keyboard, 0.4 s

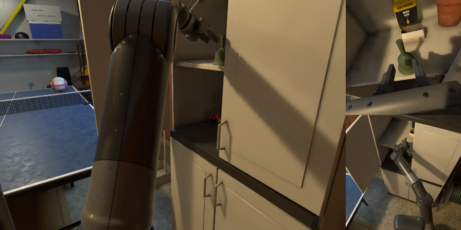R 151 -19 872, 73 43 54, 59 1 -81, 40. Camera 1362, -1 32 95, 100 2 0

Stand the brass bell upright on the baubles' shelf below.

> d42 f4 w30 x7
